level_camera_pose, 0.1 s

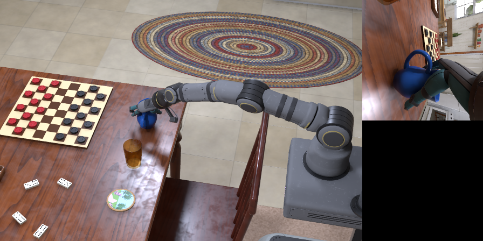R -121 1511 1622, -2 85 52, -100 0 -5, 81, tips 13 -10 103, 18 89 104, 3 90 105. Camera 1569, 0 69 72, 100 0 0
R470878655498585552400500495081t500500500i500500500m500500500

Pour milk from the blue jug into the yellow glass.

R470880657497585552400500494081
